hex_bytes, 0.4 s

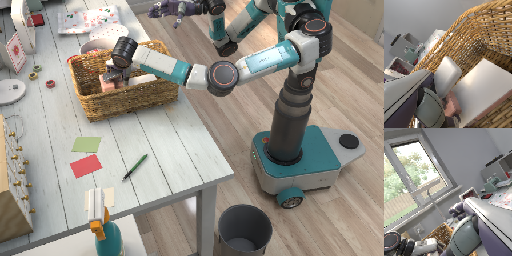R -113 683 1270, -55 21 -81, -83 -22 51, 93, tips 15 -10 122, 21 103 119, 4 105 123, -13 105 119, -28 101 98. L -263 859 1120, -11 99 -5, 35 0 -94, 47, tips 14 -17 122, 21 -78 123, 4 -79 122, -12 -79 120, -28 -97 101. Camera 1670, -1 70 71, 100 1 0

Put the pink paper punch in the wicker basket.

8027FB80280280180000080080080080080080080080080080080080080080080080780980F8008007FEA5881293286280375281B8017D180D8007DC8057FA7E47EC
